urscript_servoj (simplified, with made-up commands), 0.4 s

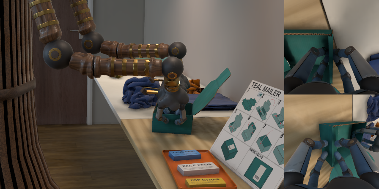R joints 21 15 -27 78 45 -88 -41, 642 -74 875, -1 62 -79, 70 56 44, 39, tips 0 -30 179, 28 -2 178, -3 29 179, -32 -1 180. L joints 7 14 -18 81 6 -94 -33, 639 163 835, 0 -3 -100, -72 69 -2, 10, tips 0 16 177, 14 -1 177, 2 -14 177, -14 2 176. Torso joints 576. Base. Camera 737 -1822 1323, -12 97 -20, 99 13 3
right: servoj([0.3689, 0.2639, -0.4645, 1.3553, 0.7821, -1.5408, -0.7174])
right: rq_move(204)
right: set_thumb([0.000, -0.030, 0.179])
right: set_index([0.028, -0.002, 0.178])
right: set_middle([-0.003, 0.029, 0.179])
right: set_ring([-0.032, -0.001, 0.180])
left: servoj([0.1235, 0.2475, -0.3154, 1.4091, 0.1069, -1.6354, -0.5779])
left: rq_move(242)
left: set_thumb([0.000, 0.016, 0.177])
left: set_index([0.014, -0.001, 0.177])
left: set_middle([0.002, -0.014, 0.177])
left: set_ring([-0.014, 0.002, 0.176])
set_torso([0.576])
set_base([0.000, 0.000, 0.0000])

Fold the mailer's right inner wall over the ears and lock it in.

right: servoj([0.3006, 0.2822, -0.5547, 1.4363, 0.5014, -1.5844, -0.5278])
right: rq_move(207)
right: set_thumb([0.000, -0.029, 0.178])
right: set_index([0.026, -0.004, 0.177])
right: set_middle([-0.005, 0.027, 0.178])
right: set_ring([-0.029, 0.002, 0.179])
left: servoj([0.1220, 0.2471, -0.3157, 1.3952, 0.1100, -1.6247, -0.5770])
left: rq_move(255)
left: set_thumb([0.004, -0.004, 0.164])
left: set_index([-0.010, 0.015, 0.160])
left: set_middle([-0.014, 0.011, 0.159])
left: set_ring([0.007, -0.015, 0.162])
set_base([0.000, 0.000, -0.0003])
